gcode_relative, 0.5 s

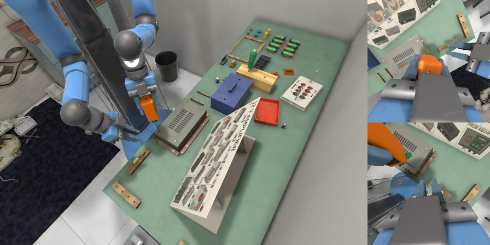R 381 -259 170, 36 39 -85, 72 -69 -2, 19. L 397 -166 246, 29 -23 -93, -63 -78 0, 46. Base. Camera 782 -399 780, -39 39 -83, 80 59 -9

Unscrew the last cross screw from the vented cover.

T2 G91 G1 X22.0 Y17.8 Z37.1 A-0.3 B-1.0 C5.3 S36.2
